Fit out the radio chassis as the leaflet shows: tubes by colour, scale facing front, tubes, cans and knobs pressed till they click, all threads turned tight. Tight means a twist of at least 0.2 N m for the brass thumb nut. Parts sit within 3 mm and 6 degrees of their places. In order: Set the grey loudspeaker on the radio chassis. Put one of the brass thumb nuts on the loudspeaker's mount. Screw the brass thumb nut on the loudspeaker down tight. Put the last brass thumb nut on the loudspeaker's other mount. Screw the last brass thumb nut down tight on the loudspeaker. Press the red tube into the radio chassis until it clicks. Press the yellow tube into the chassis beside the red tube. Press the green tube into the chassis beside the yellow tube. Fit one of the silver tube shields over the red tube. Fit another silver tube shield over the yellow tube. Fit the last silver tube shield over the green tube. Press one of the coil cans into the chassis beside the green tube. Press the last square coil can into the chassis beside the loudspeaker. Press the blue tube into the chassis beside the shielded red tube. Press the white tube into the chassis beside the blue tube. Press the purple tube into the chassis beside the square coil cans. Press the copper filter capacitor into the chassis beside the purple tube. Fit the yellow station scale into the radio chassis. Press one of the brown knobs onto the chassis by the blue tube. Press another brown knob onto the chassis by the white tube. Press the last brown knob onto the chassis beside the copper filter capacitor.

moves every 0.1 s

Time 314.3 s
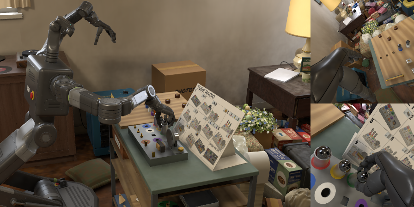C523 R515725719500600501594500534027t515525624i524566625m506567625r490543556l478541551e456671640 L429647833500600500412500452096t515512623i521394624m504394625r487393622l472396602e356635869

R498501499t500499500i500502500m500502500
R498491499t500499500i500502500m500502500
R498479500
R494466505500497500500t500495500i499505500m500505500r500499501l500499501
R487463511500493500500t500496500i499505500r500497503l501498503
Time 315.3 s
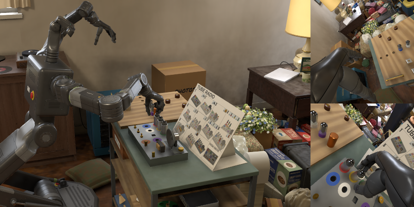C523 R500713733500600501580500560041t515519624i523574625m506575625r490540563l479539557e457669642 L429647833500600500412500452096t515512623i521394624m504394625r487393622l472396602e356635869

R468502531500482501500t500501500r500500502l500500502
R469501531500482500500r500500502
R469502531500482500500r500500502l500500502
R471501532500482500500
R471501532500482500500e516497522
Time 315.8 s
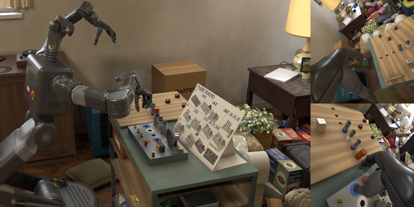C523 R485714748499600500558501581040t515519624i523574625m506575625r490540565l478539559e464668651 L429647833500600500412500452096t515512623i521394624m504394625r487393622l472396602e356635869

R471501532501482500500e515496523
R472501533501482500500
R473501534500482500500
R473502534500482500500
R474502535500482501500
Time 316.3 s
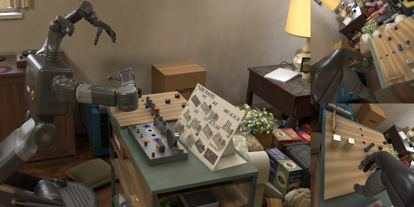C523 R469715768500600499524501597040t515520624i523574625m506575625r490540566l478539560e473667666 L429647833500600500412500452096t515512623i521394624m504394625r487393622l472396602e356635869

R475502535501482500500e513499537
R475501535501482500500
R476501535500482500500
R476501536500482500500
R477502537501482500500
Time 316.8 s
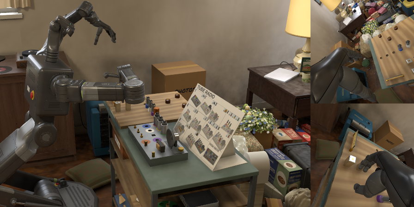C523 R456717787500600499490501600040t515520624i523574625m506575625r490540566l478539560e479667688 L429647833500600500412500452096t515512623i521394624m504394625r487393622l472396602e356635869

R478504535501483500500e503504541
R481508531501485500500e500505538
R488513520501490500500
R494516508
R498511501500499500500
